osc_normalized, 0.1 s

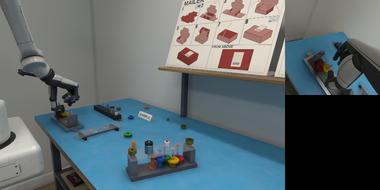R 405 399 65, 9 2 -100, 90 42 9, 25, tips 23 34 155, 23 99 156, 9 61 105, -14 57 94, -31 56 84. Base. Camera 93 -605 361, 61 76 -23, 78 -62 -1

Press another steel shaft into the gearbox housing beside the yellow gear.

[0.002, -0.001, 0.011, 0.000, 0.000, 0.000, 0.64, 0.000, 0.000, 0.000, 0.000, 0.000, 0.000, 0.000, 0.000, 0.000, 0.000, 0.000, 0.000, 0.000, 0.000, 0.000, 0.000, 0.000, 0.000]
